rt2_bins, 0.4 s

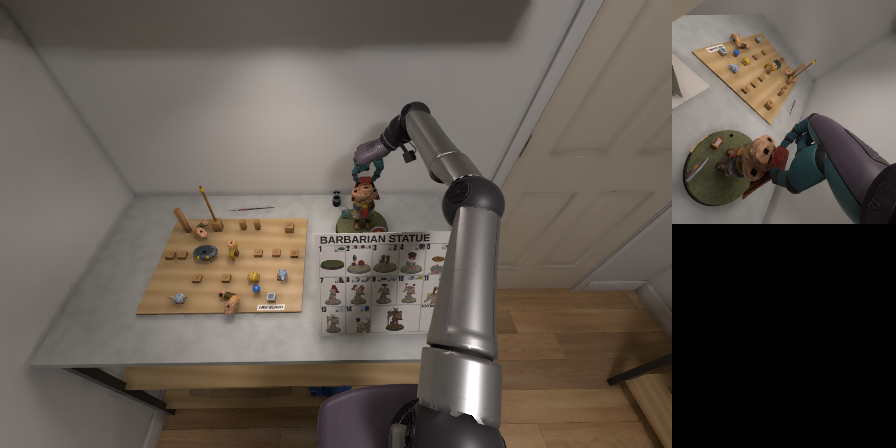R 742 38 226, 14 0 -99, -4 100 -1, 21, tips 15 22 124, 15 71 126, 6 45 63, -10 43 56, -22 42 51. Base. Camera 22 151 828, 66 -2 -75, -3 -100 0

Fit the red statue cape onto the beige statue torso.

0 129 128 125 127 125 128 238 128 128 128 128 128 128 128 128 128 128 128 128 128 128 128 128 128 128
